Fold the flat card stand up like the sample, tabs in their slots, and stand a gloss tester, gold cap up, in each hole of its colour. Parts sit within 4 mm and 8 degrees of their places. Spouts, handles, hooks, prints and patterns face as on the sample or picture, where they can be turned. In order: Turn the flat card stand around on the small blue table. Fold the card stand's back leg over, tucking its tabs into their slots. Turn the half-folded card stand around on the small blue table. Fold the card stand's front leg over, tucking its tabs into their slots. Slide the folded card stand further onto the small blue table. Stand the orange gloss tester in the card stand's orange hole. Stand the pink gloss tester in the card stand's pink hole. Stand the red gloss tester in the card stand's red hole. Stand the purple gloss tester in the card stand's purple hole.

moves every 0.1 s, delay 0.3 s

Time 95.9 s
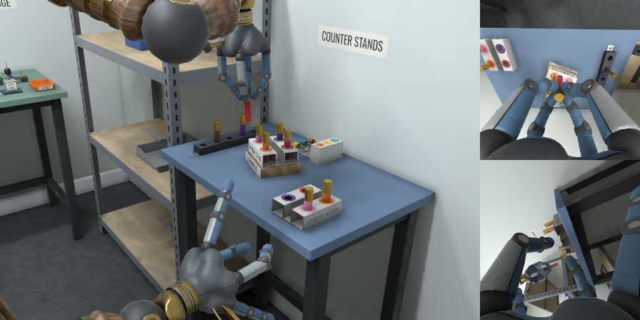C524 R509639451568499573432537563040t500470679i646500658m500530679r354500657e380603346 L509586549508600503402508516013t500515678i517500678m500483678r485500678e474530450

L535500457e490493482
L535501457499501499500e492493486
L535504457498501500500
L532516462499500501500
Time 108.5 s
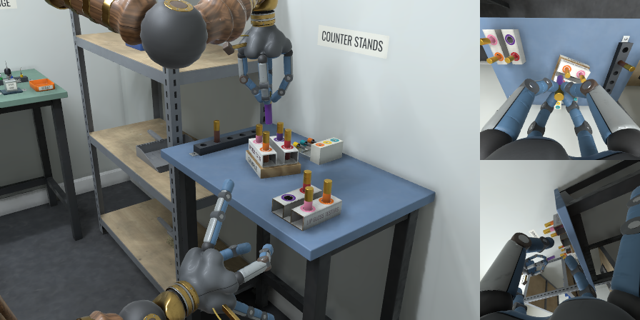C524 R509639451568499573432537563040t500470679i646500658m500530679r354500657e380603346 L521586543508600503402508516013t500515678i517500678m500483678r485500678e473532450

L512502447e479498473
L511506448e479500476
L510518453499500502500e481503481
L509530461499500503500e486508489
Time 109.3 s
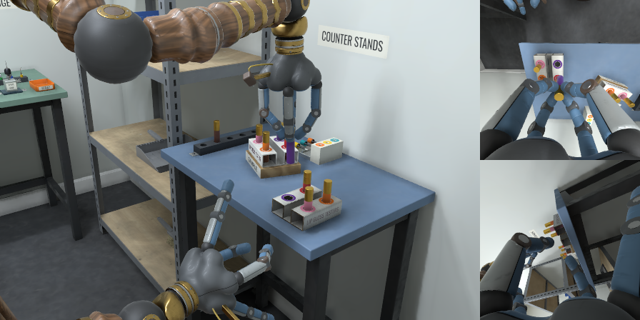C524 R509639451568499573432537563040t500470679i646500658m500530679r354500657e380603346 L531596499505600501401505516013t500515678i517500678m500483678r485500678e455532426

L498518502
L498510501500500500500
L499504500t500485491i480501488m501520488
hold
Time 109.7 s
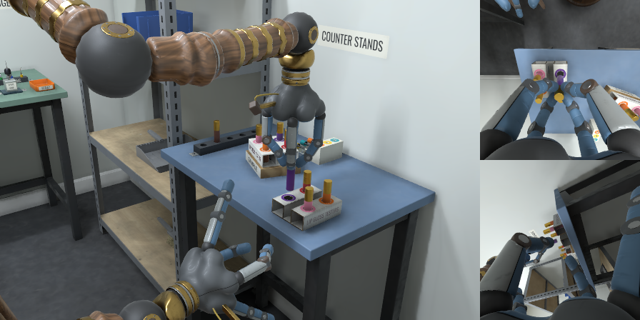C524 R509639451568499573432537563040t500470679i646500658m500530679r354500657e380603345 L531611497500600500401500516013t500515678i517500678m500483678r485500678e454538428

hold
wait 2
L499499502
L499500503
hold
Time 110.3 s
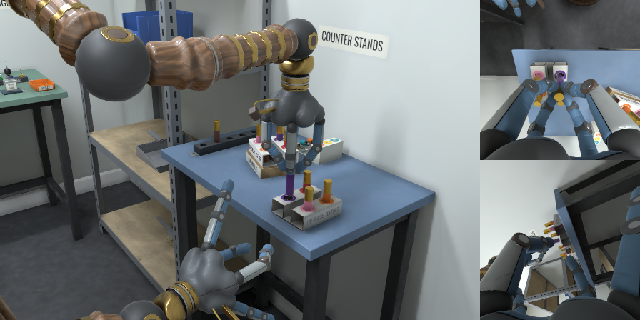C524 R509639451568499573432537563040t500470679i646500658m500530679r354500657e380603346 L531613497500600500401500516013t500515678i517500678m500483678r485500678e453540428

hold
L499499501
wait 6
L498500501498500500500
L497502501497500499500
L497502502497500499500
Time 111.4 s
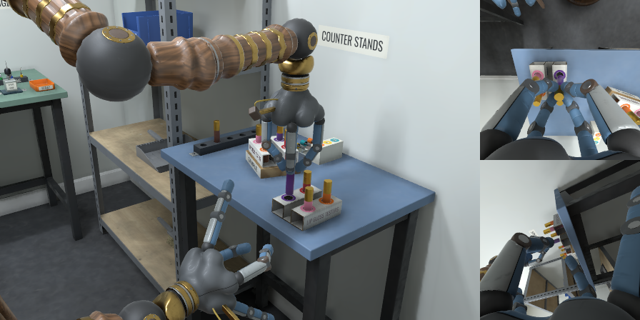C524 R509639451568499573432537563040t500470679i646500658m500530679r354500657e380603346 L531613498500600500401500516013t500515678i517500678m500483678r485500678e453540428

L498502501497500500500
L499503501
L499504501
L499504501
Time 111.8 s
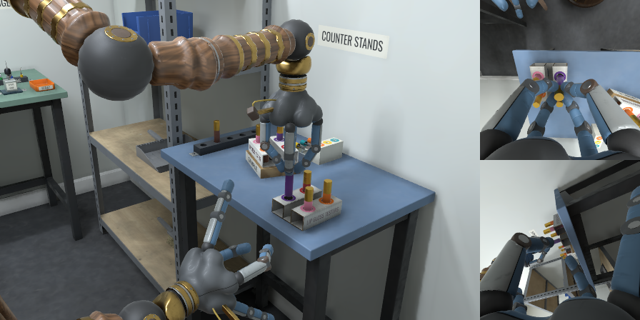C524 R509639451568499573432537563040t500470679i646500658m500530679r354500657e380603346 L531614498501600497401501516013t500515678i517500678m500483678r485500678e454540429

L499504501
hold
hold
hold
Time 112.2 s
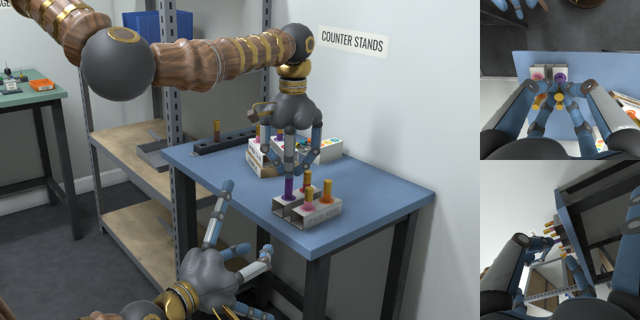C524 R509639451568499573432537563040t500470679i646500658m500530679r354500657e380603346 L531616498500600496401501516013t500515678i517500678m500483678r485500678e455540430

L499504500
L499509500
L499512501
L499512501
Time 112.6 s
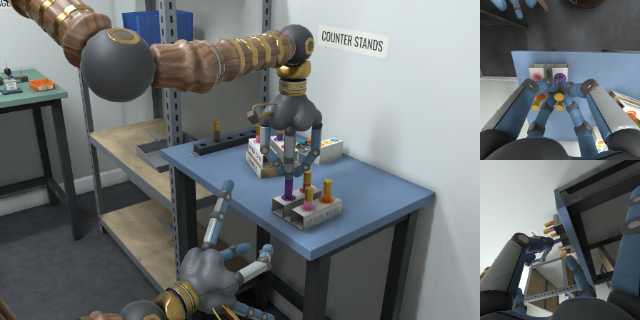C524 R509639451568499573432537563040t500470679i646500658m500530679r354500657e380603346 L531616498500600496401501516013t500515678i517500678m500483678r485500678e454541430

L499510501e501502502
L499507501t500489493i485501491m500515491r516500490
L499504501t500496498i495500497m500505497r506500497
L499503501t500501500i501500500m500499500r499500500
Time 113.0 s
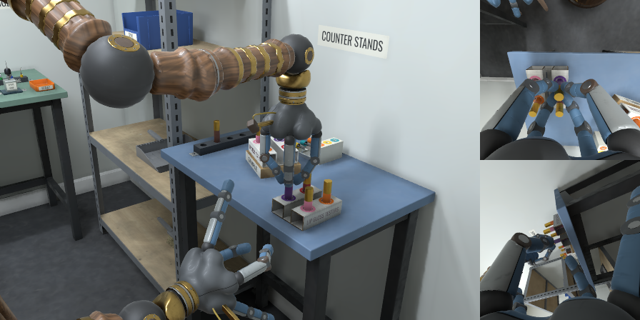C524 R509639451568499573432537563040t500470679i646500658m500530679r354500657e380603346 L531622498500600496401501516013t500515678i517500678m500483678r485500678e454543431

Lt500501500i501500500m500499500r499500500
L499500501t500502500i501500500m500499500r498500500
Lt500502500i502500500m500498500r498500500
Lt500506500i505500500m500495500r494500500
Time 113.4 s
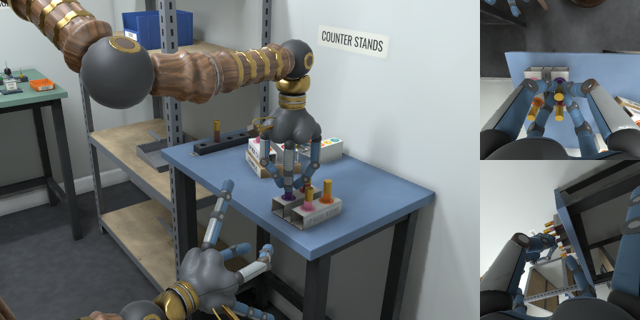C524 R509639451568499573432537563040t500470679i646500658m500530679r354500657e380603345 L531624498500600496401501516016t500517679i519500679m500481679r483500679e454544431

Lt500509500i509500500m500492500r491500500
L499496501i506500500r492500500
L499490501501500499500
L498480500502500500500
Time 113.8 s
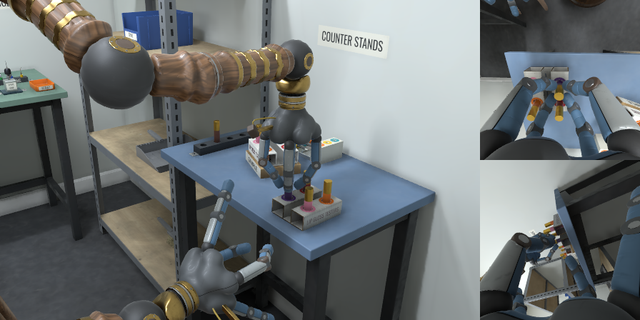C524 R509639451568499573432537563040t500470679i646500658m500530679r354500657e380603345 L531624498500600496401501516025t500522679i522500679m500478679r479500679e454544431

L496468498503500500500i501500500
L494462497503500500500e498485489
L491465495e497484488
L490473494500500499500e496488490
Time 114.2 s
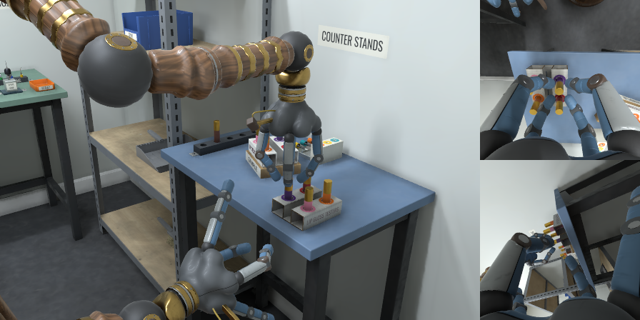C524 R509639451568499573432537563040t500470679i646500658m500530679r354500657e380603345 L530618498501600498401501516035t500527679i527500679m500472679r473500679e453543430

L492482496
L495490498500500499500
hold
hold
